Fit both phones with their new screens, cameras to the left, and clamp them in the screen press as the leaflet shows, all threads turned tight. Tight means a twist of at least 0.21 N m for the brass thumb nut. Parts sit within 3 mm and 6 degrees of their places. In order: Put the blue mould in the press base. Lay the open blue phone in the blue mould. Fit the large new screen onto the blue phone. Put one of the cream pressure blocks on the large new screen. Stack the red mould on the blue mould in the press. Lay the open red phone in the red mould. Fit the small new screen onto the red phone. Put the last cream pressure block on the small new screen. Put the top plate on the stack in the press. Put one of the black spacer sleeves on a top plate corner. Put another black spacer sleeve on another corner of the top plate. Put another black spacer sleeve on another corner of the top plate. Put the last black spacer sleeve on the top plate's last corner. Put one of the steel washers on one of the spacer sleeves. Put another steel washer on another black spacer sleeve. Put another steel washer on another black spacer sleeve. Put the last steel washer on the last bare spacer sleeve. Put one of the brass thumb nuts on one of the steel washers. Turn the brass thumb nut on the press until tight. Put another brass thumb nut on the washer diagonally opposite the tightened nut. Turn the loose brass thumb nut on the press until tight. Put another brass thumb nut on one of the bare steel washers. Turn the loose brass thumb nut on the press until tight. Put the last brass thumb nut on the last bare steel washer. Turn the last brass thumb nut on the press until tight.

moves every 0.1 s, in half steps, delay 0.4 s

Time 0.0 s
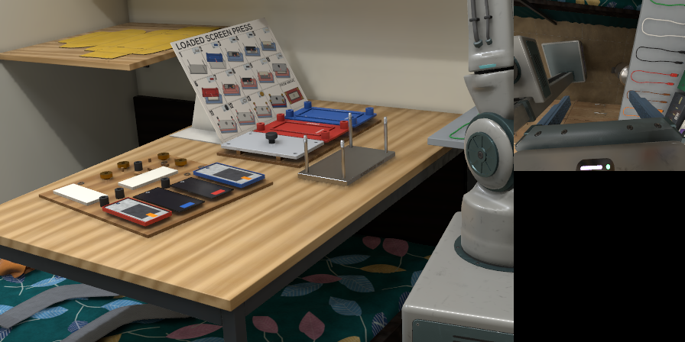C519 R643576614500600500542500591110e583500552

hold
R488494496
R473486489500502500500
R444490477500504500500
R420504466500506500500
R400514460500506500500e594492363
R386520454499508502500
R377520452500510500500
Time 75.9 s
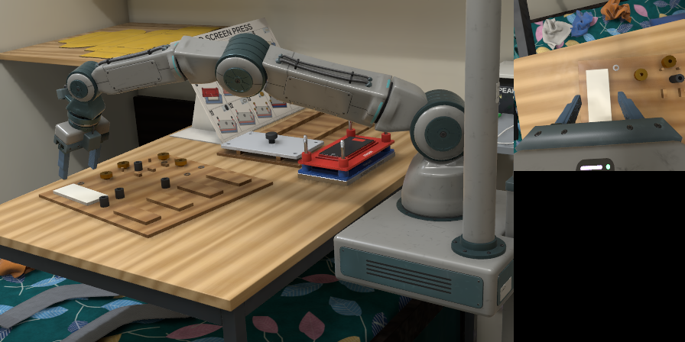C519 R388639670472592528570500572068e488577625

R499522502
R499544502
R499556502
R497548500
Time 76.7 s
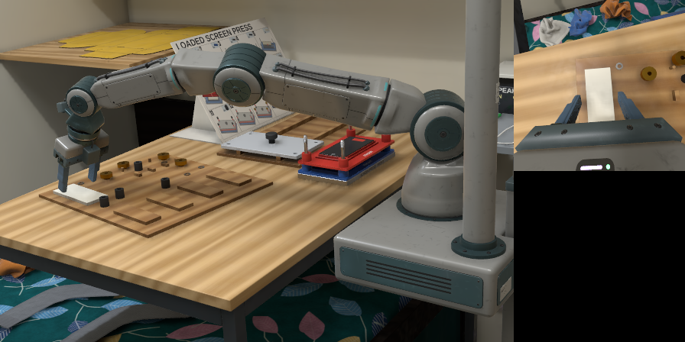C519 R388648671471591528570500571068e487580625

hold
hold
R502500501500500500460
R502500501500500500460
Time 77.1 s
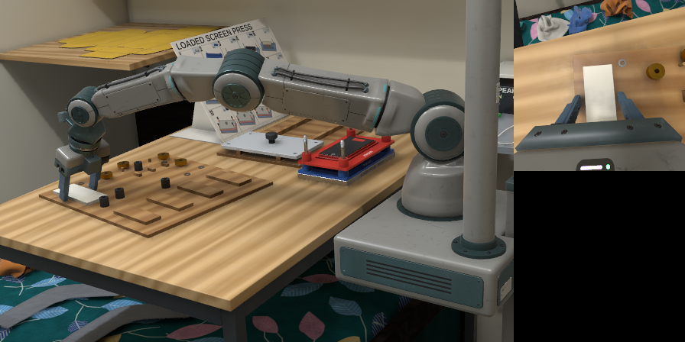C519 R388652671471591528570500571068e486582625

R500500500500500500460
R500500500500500500490
R500500500500500500490
R500500500500500500490
hold
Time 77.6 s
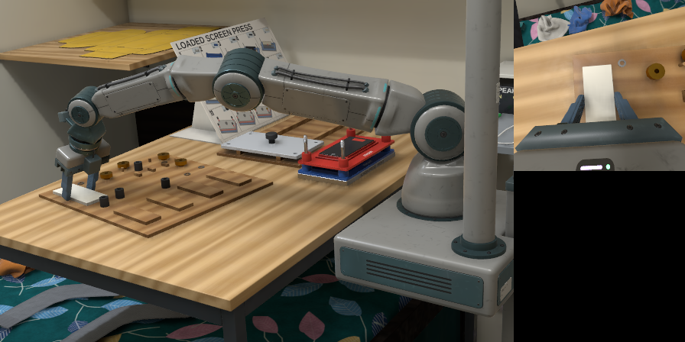C519 R388652671471591528570500571055e486582625

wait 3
R509478502500502500500
R522458504500506500500
R549442508500514500500
R577448515500520500500e533404457
R605458519500528500500e544396450
R621470521500532500500
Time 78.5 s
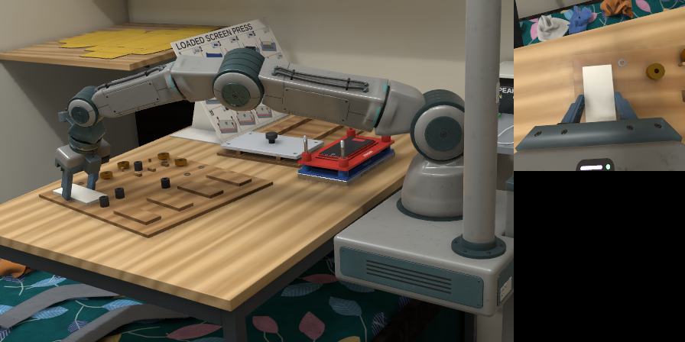C519 R389649671471591529571500571055e487577623

R627478523501534498500
R628478524500536497500
R630478523500536497500
R630478523501536498500
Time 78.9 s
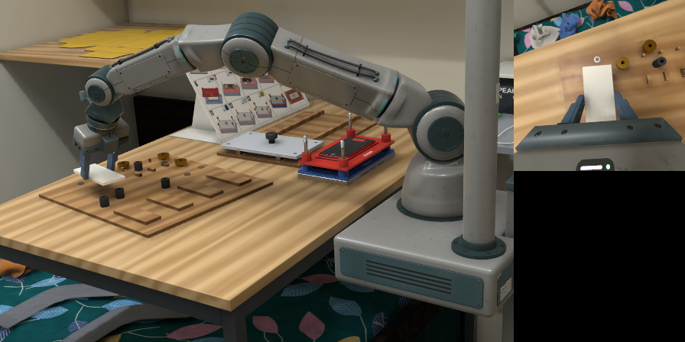C519 R403641673474591532579501561055e493562617

R628480521501534498500
R628480521498534499500
R630478523498536499500
R630478523501536498500
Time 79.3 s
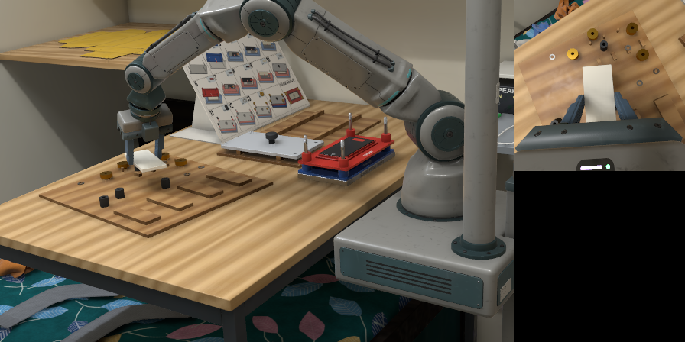C519 R433635678484591538593500537055e507542608

R628478521501534498500
R628478521501534498500e544468483
R630478523500536500500e542472485
R629480520501536498500e541474489
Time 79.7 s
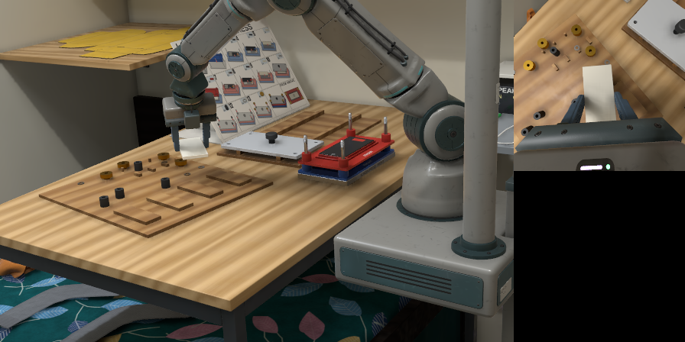C519 R456632682493591540599501516055e515534605

R629480520500536497500e542474495
R628480521500534497500
R628484521501534498500
R628490521501536498500
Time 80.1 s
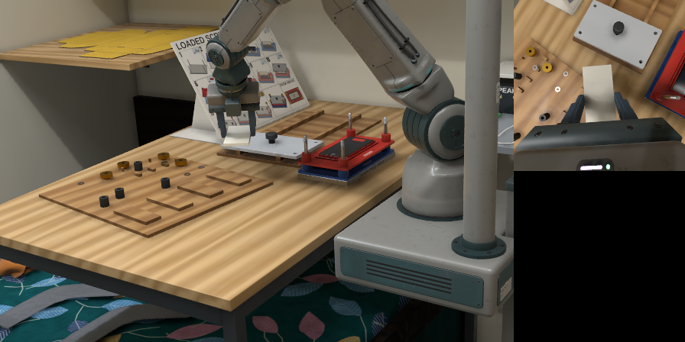C519 R483627686503591541600501491055e525527602

R626500520501536498500
R622510519500532497500
R603530517501528498500
R580546514500522500500
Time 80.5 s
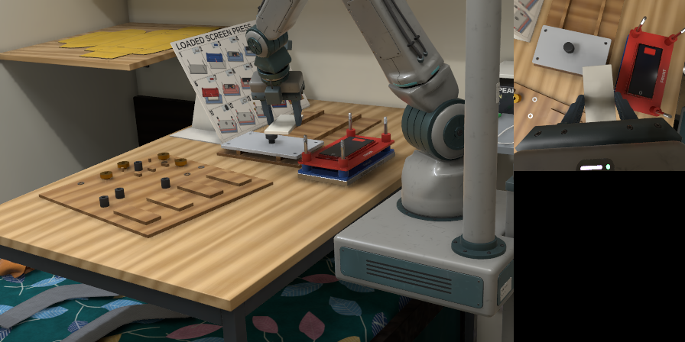C519 R510624690513591539595501467055e534521601

R549548508500514500500
R525538504500506500500
R509522502
hold
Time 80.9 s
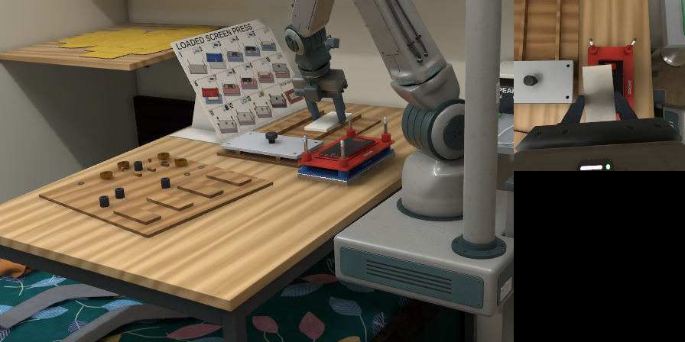C519 R535626693522591535584500446055e537520605

hold
hold
hold
R502504501
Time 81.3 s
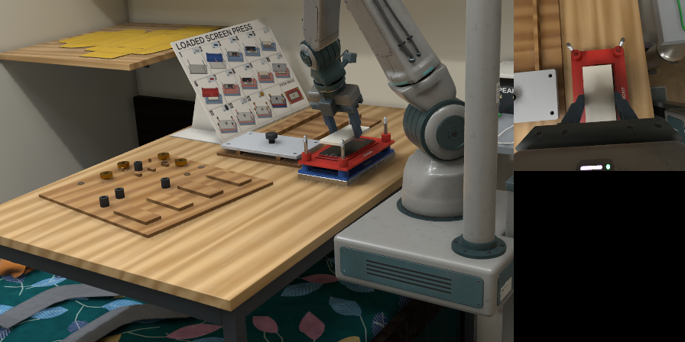C519 R542635694524591533581500441055e533522610

R503510502
R503516502
R505518504
R503520502
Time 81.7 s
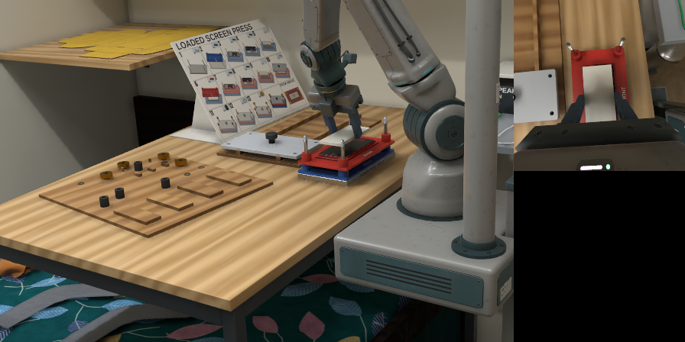C519 R542635694524591533581500441055e533522610

R502518501
R500512500
R500508500
hold
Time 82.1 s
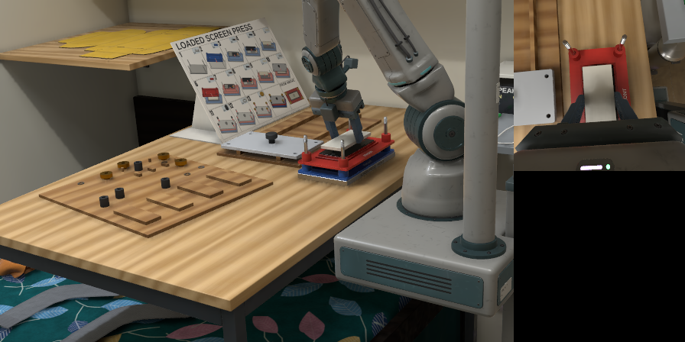C519 R543638695524591533581500441055e531523612

hold
R500502500498500499527
hold
hold
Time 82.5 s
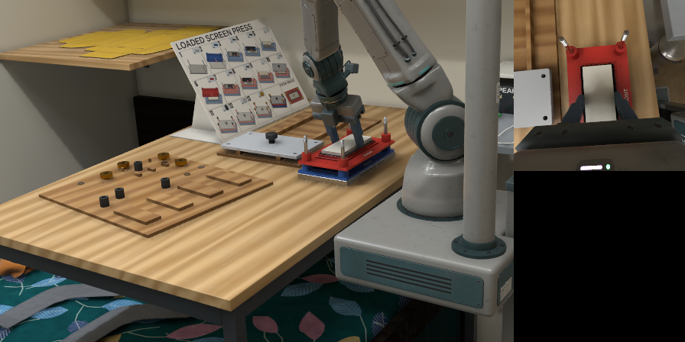C519 R543641695524591533581500441055e530524614

hold
R499496502
R493482505499500502500
R483470512496500502500
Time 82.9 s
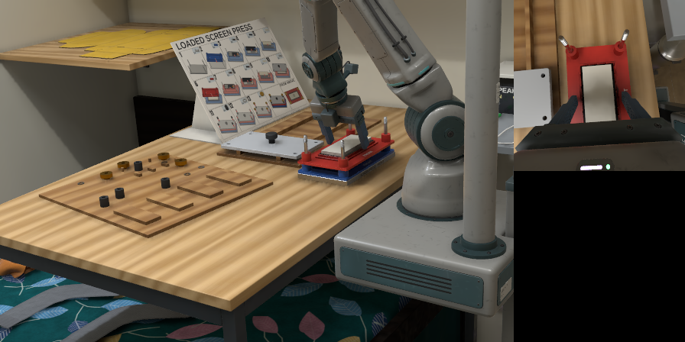C519 R542641695524591533581500441082e529524614

R461468530492500507500
R436474549487500510500
R414486567482500514500
R402494576478500516464
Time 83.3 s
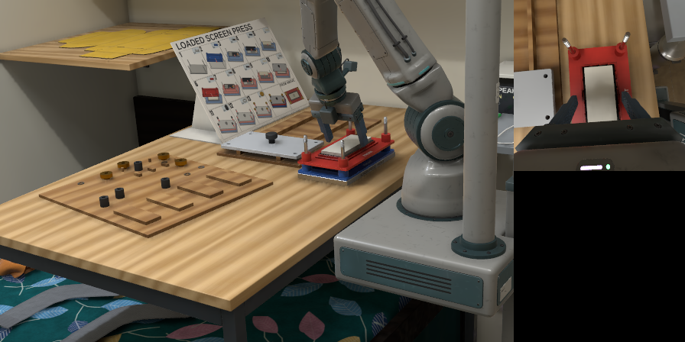C519 R542639696524592532581500441082e530524614

R397498580476500517500
R398498578478500518500
R401498575478500518500
R407498570479500517500
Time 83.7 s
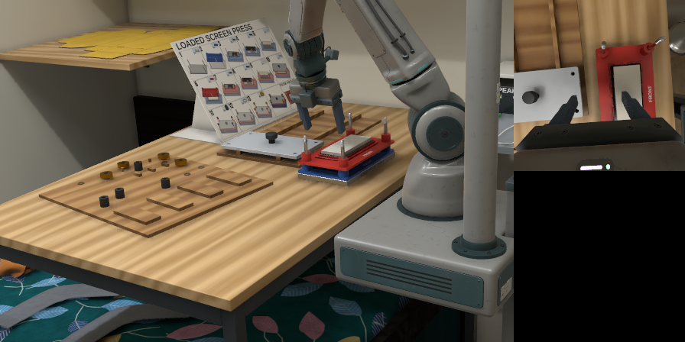C519 R527634707517596523581500441082e530524622

R430500554485500513500
R454500535491500508500
R478500516496500505500
R491500505
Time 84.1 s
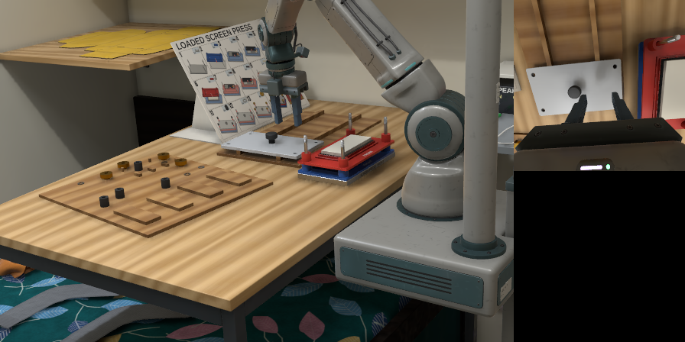C519 R507634723505600506580499440046e523534641

hold
hold
R499522504
R499542507
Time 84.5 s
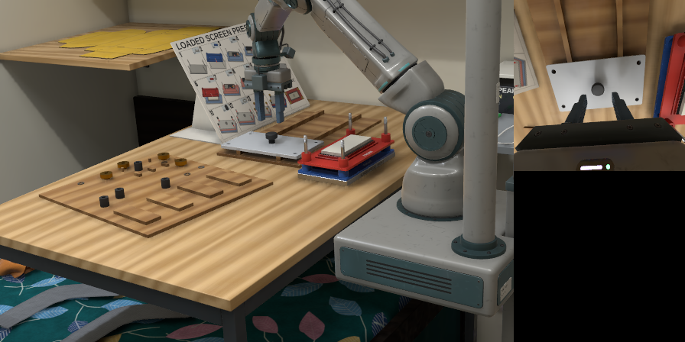C519 R498634729501600500580499440046e521542651

R498550506
R500544503e485520509
R500534500e488516506
R500526500e492512504
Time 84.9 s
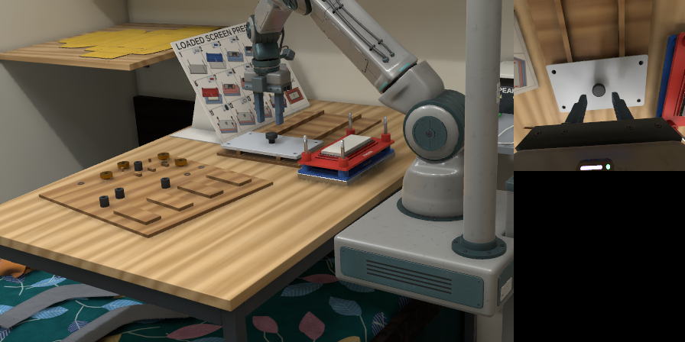C519 R498636730500600500580500440046e521542652

R500512500
hold
hold
R500500500500500500460
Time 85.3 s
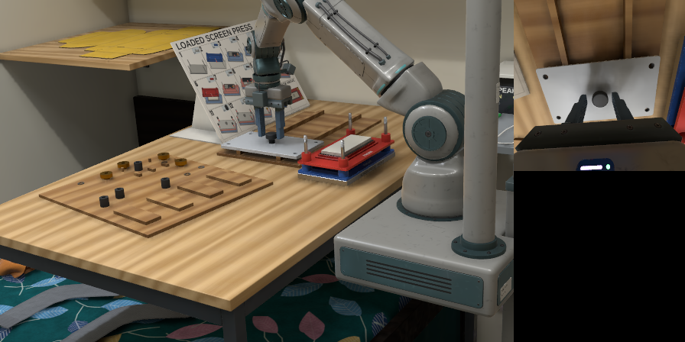C519 R498645731500600500580500440046e518547654

R500500500500500500460
R500500500500500500470
hold
hold
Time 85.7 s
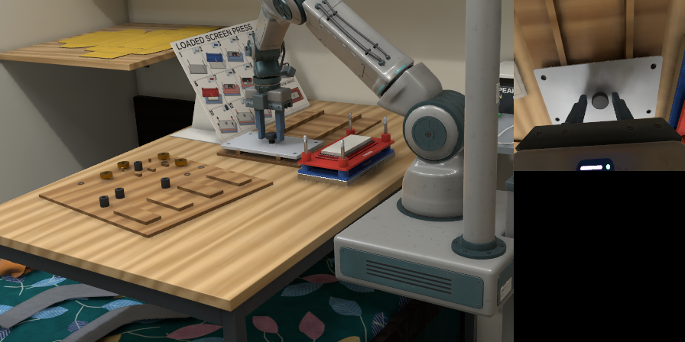C519 R498646731500600500580500440044e517547654

hold
R505476497500494500500
R514452488500486500500
R533420475502468501500
R549404460499452502500
R565404446499436502500
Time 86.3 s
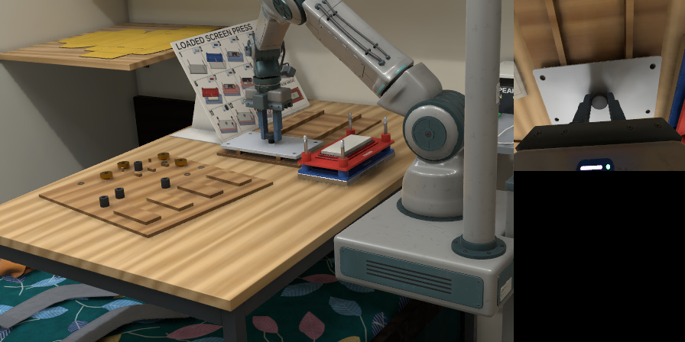C519 R498646730501600500580500440029e517547654

R575420440500426500500
R583444433500418500500
R588464429498414499500
R592480427498412499500
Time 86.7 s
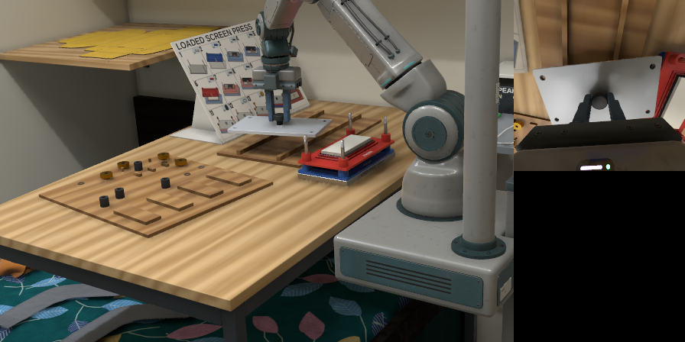C519 R505630724500600500593500464029e525537649

R591490426500410500500
R585498430500416500500
R575502437500424500500
R554506456498446499500
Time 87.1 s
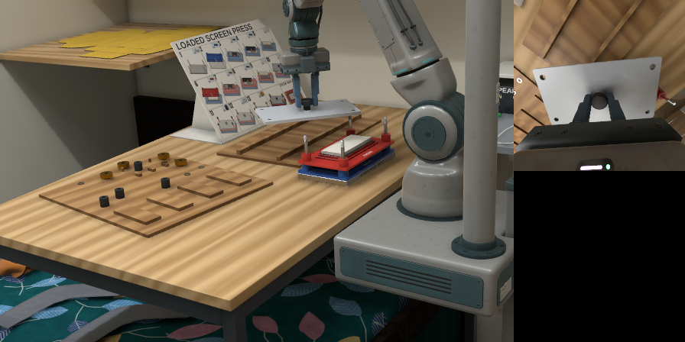C519 R522621710500600500597500524029e544522638

R533506475498468499500
R513504490
R502498497500496500500
hold
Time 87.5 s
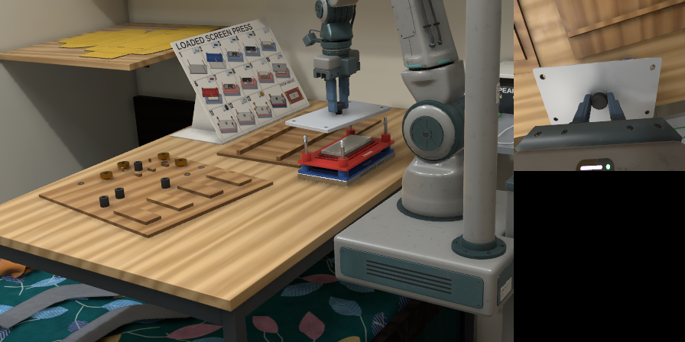C519 R540621696500600501565500576029e564513626

hold
R500498500
R498500499
R497504500502498501500
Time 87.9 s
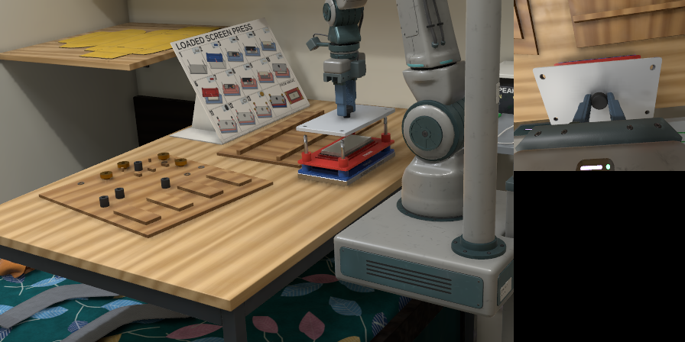C519 R542622694500600500560500580029e565513626

R497506500503496500500
R500508500
R500510500
R500510500
R500506500
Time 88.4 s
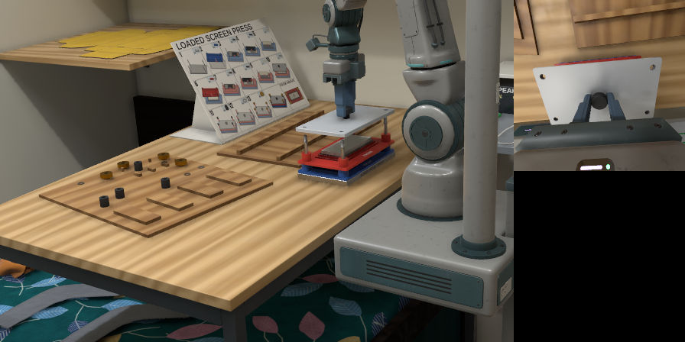C519 R541623694499600501559500581029e564513626

hold
R500498500
R500496500
hold
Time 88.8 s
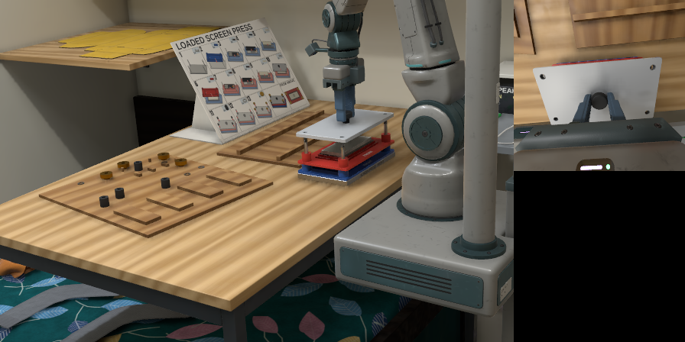C519 R541626694500600501559499581029e563514627

R500498500
R500510500
R500524500
R500534500
R500538500
R500542500
